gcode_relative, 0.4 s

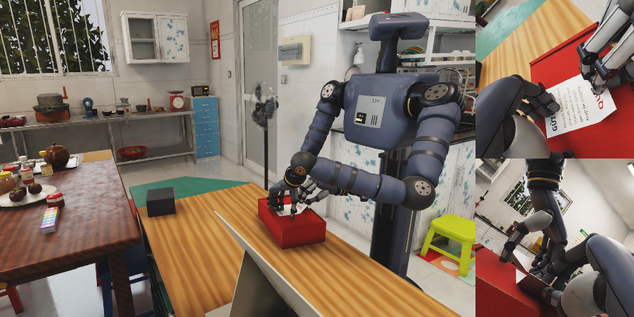R 428 11 839, 80 -17 -57, 56 -11 82, 0, tips 16 40 123, 23 55 124, 6 55 124, -10 43 56, -22 42 51. L 510 26 831, 0 5 -100, 0 100 5, 52, tips 15 -13 125, 21 -80 125, 4 -80 125, -12 -81 122, -27 -83 109. Base. Camera 1054 769 1299, -42 -86 -29, -89 45 -3

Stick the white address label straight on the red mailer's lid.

T1 G91 G1 X2.0 Y-0.2 Z6.7 A0.0 B0.0 C0.0 S18.0
T1 M100 (thumb) -0.5 -11.3 0.9
T1 M100 (index) 0.1 6.9 0.9
T1 M100 (middle) 0.0 7.8 0.9
T1 M100 (ring) 0.1 -1.7 3.3
T1 M100 (little) -0.2 -0.7 2.6
T2 G91 G1 X0.0 Y0.0 Z0.0 A0.0 B0.0 C0.0 S52.4
T2 M100 (index) 0.9 -0.8 -0.3
T2 M100 (middle) -1.0 0.6 0.6
